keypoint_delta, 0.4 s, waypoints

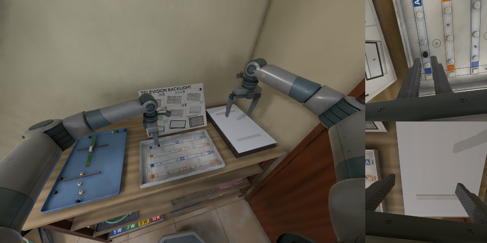R 327 437 570, 0 100 0, 99 0 14, 128. L -153 552 459, 0 100 0, 25 0 -97, 22. Base. Camera 610, 0 66 75, 100 0 0

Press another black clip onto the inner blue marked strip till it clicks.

R499500500 L353481462501499499501500499 B500500500
